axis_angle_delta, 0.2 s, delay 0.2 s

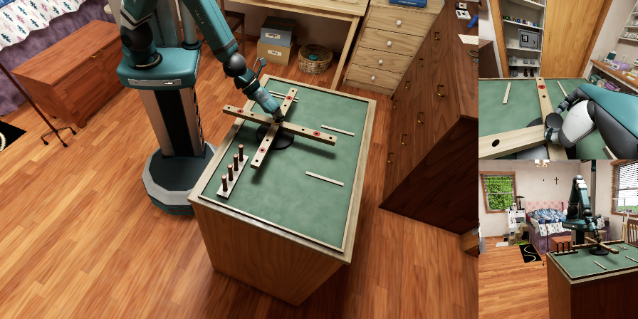R 305 523 119, -23 42 -88, 87 49 0, 19, tips 16 23 124, 16 70 125, 7 45 63. Base. Camera 1004 405 767, -61 -2 -79, -2 100 -1

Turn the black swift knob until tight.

position: 0.2 -0.1 0.0; rotation: 0.04 0.77 -0.64 0.3; gripper: 2.5; thumb: 0.0 -0.5 0.0; index: 0.0 0.5 0.0; middle: 0.0 -0.1 0.1
base: 0.0 0.0 0.0
